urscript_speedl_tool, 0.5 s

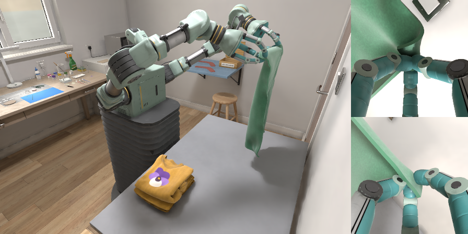R 287 181 713, 89 42 -19, -16 -10 -98, 0, tips 0 -5 147, 11 7 146, -4 4 148. L 419 181 900, 54 44 -72, 84 -19 51, 1, tips 0 9 144, 5 0 141, -10 -4 143. Base. Camera 1483, -1 50 87, 100 2 0

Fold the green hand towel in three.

speedl(in_tool([-0.002, 0.006, -0.001, 0.00, 0.00, 0.01]), a=5) # right
rq_move(190) # right
set_thumb([0.000, 0.000, 0.000]) # right
set_index([0.000, 0.000, 0.000]) # right
set_middle([0.000, 0.000, 0.000]) # right
speedl(in_tool([-0.003, -0.005, 0.002, 0.00, 0.00, 0.00]), a=5) # left
rq_move(232) # left
set_thumb([0.000, 0.000, 0.000]) # left
set_index([0.000, 0.000, 0.000]) # left
set_middle([0.000, 0.000, 0.000]) # left
set_base([-0.003, 0.014, 0.012])
